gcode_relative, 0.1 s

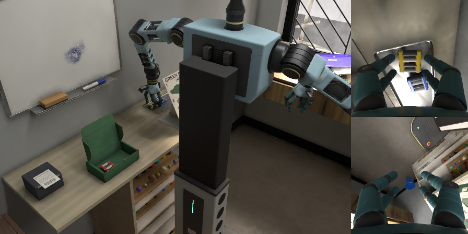R 412 -164 1052, 0 21 -98, -72 68 15, 45, tips 19 -31 131, 19 31 131, -19 30 131, -19 -31 131. L 241 582 879, 0 0 -100, 27 96 0, 57, tips 18 37 131, 19 -36 131, -19 -36 131, -19 37 131. Base. Camera -970 -547 1865, 65 52 -55, 62 -78 0

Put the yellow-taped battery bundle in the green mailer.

T1 G91 G1 X0.0 Y0.0 Z0.0 A0.0 B0.0 C0.0 S45.2
T2 G91 G1 X0.0 Y0.3 Z-0.9 A0.0 B0.0 C0.0 S57.3
